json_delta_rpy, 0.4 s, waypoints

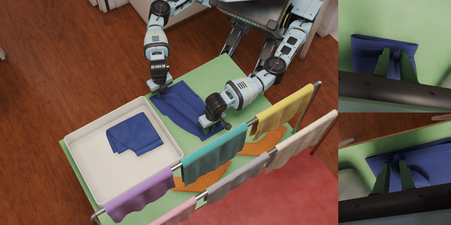R 677 -174 813, 1 -1 -100, -89 45 -1, 20. L 733 116 808, 13 -5 -99, 88 -45 14, 20. Base. Camera 1447 433 2372, -39 -29 -87, -53 85 -4

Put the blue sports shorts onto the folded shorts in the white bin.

{"right": {"grip": 0.31}, "left": {"grip": 0.32}, "base": {"forward": 0.0, "left": 0.3, "turn_left": 0.0}}
